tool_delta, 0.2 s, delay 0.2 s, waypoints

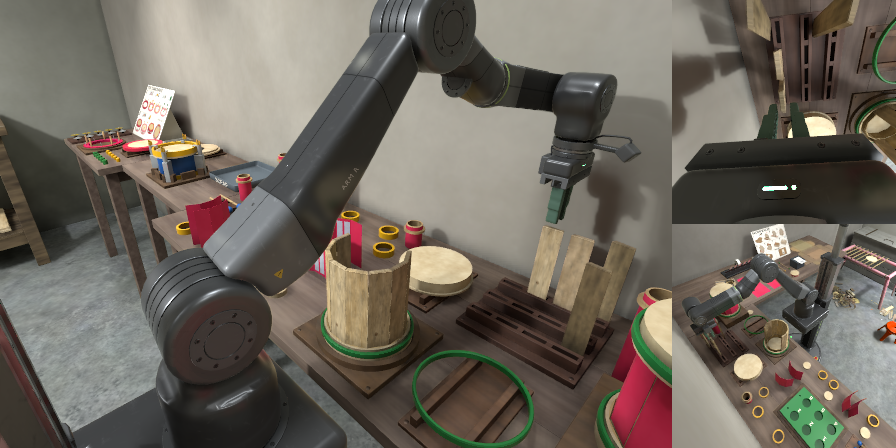R 426 331 695, 0 100 0, -76 -1 -65, 17. Base. Camera 1401, -1 44 90, 100 2 0

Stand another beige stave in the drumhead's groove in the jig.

R503496500501500499500 B500500500
